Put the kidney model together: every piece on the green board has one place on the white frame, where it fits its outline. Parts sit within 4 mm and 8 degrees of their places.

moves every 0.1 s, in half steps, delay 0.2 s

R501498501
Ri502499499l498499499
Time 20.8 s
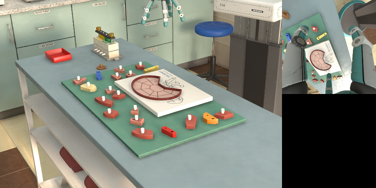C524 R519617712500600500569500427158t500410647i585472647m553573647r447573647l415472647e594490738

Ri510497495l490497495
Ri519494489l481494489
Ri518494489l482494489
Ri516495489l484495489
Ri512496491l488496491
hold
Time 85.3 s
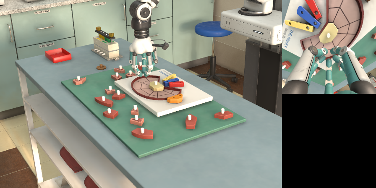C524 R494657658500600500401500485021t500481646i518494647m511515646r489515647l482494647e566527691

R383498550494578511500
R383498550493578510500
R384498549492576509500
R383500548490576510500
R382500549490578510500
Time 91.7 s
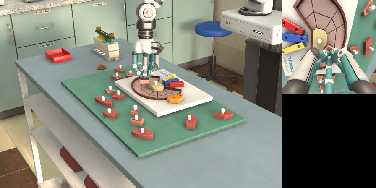C524 R498660658495599484406500533009t500488646i512497646m507510646r493510646l489496646e567524695

hold
hold
R500498503
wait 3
R499498501506496500500
R497498503513494498500
R497504503
R500512503
R501512501
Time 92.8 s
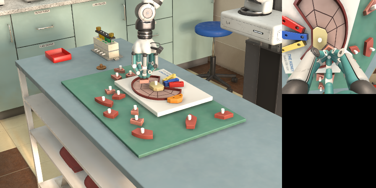C524 R498660658495599488405499531009t500488646i512497646m507510646r493510646l489496646e566525694

R501508501
R501506501
R503506503
R504508501i496501498m498496498l505503497
R504508501
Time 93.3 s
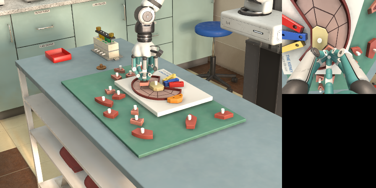C524 R498663658496599489405499530009t500488646i512497646m507510646r493510646l489496646e565527693

R504506501
R504504501
hold
R501500501
R501500501
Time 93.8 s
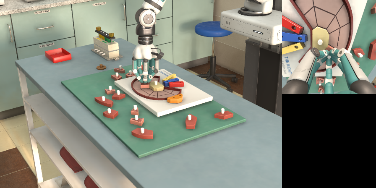C524 R498666658496599489405499530009t500487646i512496646m508510646r493510646l489496646e564528692

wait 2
Rt500501500i497501499m498498499r503497498l504502498
R500500503i499500499m499499499r501499499l501501499
Rt500499500i500500499m500501500r499500500l499500500
R501500501i501500500r499501500
R501500501i501500500m501501500l499500500
Rt500499500i501500500m501501500r499501500l499500500
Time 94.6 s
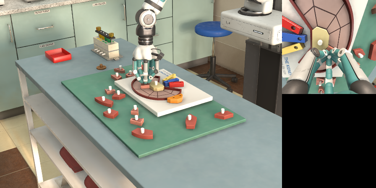C524 R499666658496599489405499530011t500486646i513496646m508511646r492511646l488496646e564528692

Rt500497500i503499500m502502500r498503500l496499500
Rt500496500i503499500m502503500r497504500l495498500
R501488501t500497500r497504500l495498500
R501476501t500499500l496498501
R500464503t500499500i501499500m501501500
R500458506500502500500i501499500
R489464517501508499500m501501500
